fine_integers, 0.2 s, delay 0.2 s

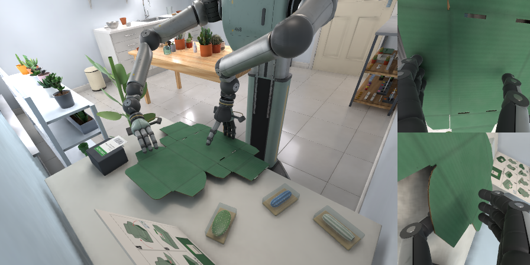R 682 -109 859, 32 82 -48, 18 44 88, 49, tips 0 -34 145, 23 32 146, 0 32 146, -23 32 146. L 419 39 824, 30 -2 -95, 95 -4 30, 126, tips 0 76 145, 23 -74 146, 0 -74 147, -23 -74 147. Base. Camera 999 487 1386, -58 -57 -58, -66 75 -9
68169,-10943,85875,4768,25035,14903,4890,0,-3414,14466,2303,3245,14647,0,3246,14647,-2303,3246,14647,41857,3920,82418,20974,20065,3041,12610,0,7585,14483,2303,-7382,14640,0,-7388,14664,-2303,-7386,14672,0,0,0

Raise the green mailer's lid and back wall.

68132,-11140,85471,4771,25025,14899,5034,0,-3502,14484,2303,3320,14655,0,3320,14655,-2303,3320,14655,40509,4033,82944,22241,21264,856,12610,0,7574,14486,2303,-7385,14638,0,-7410,14652,-2303,-7465,14623,1,8,1
